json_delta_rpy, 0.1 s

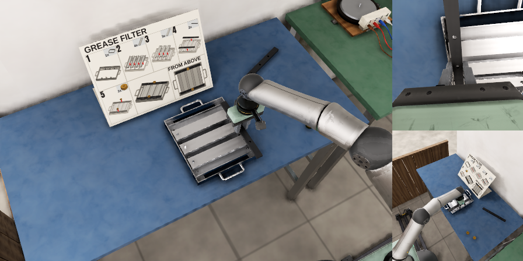R 667 210 74, 0 0 -100, -2 100 0, 22. Base. Camera 186 654 1113, 44 -25 -86, -44 -90 3

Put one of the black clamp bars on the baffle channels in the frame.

{"arm": {"position": {"x": 10.6, "y": -1.4, "z": -4.3}, "grip": 0.00}}
